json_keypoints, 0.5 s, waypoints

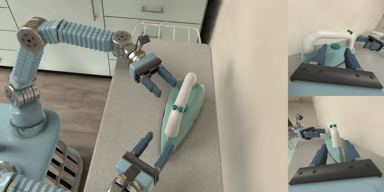R 680 -144 974, 49 87 1, 87 -48 6, 54. L 685 47 982, 71 -70 -9, -70 -71 -1, 54. Camera 661 -471 1574, -5 63 -78, 99 11 2
{"right": {"points": [622.0, -248.7, 973.4, 647.9, -125.8, 971.9, 712.7, -161.8, 976.2]}, "left": {"points": [599.8, 131.1, 992.4, 659.4, 21.2, 981.8, 710.9, 73.7, 982.3]}}

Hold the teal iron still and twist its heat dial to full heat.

{"right": {"points": [599.7, -289.3, 1001.6, 625.3, -166.3, 999.9, 690.2, -202.2, 1004.1]}, "left": {"points": [567.8, 164.1, 1020.7, 627.1, 54.1, 1009.7, 678.7, 106.5, 1010.2]}}
